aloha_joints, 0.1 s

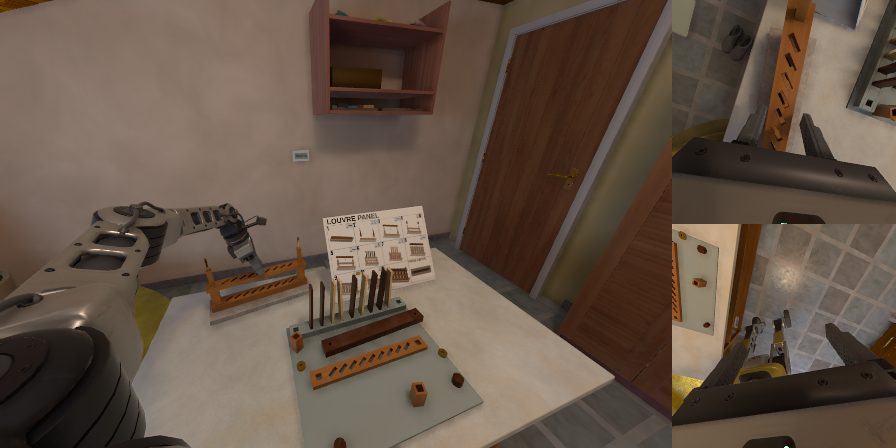R joints 121 58 -86 119 -59 107 -113, 320 -220 411, 0 0 -100, 0 -100 0, 110. L joints 87 74 -113 42 -52 63 -67, 431 647 140, 31 -14 -94, -43 -90 -1, 48. Torso joints 477. Base. Head 39 25. Camera 112 58 583, 70 57 -42, 63 -78 0
[1.516, 1.294, -1.967, 0.741, -0.906, 1.096, -1.175, 0.43, 2.119, 1.010, -1.497, 2.085, -1.032, 1.876, -1.970, 1.00, 0.477, 0.000, 0.000, 0.000, 0.681, 0.435]

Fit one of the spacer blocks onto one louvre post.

[1.620, 1.363, -1.986, 0.928, -1.072, 1.102, -1.106, 0.37, 2.119, 1.010, -1.497, 2.085, -1.032, 1.876, -1.970, 1.00, 0.477, 0.000, 0.000, 0.000, 0.680, 0.435]
